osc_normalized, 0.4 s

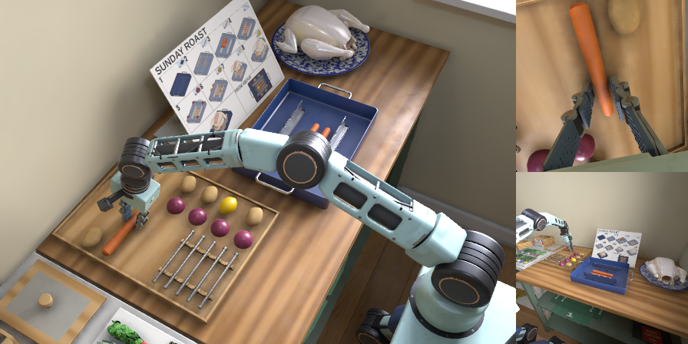R 770 104 39, 26 0 -97, 97 -2 26, 29. Base. Camera 130 609 1148, 31 -55 -78, -87 -49 0

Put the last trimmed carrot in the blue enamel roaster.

[0.000, 0.000, 0.000, 0.004, 0.001, -0.003, 0.76, 0.000, 0.000, 0.000]
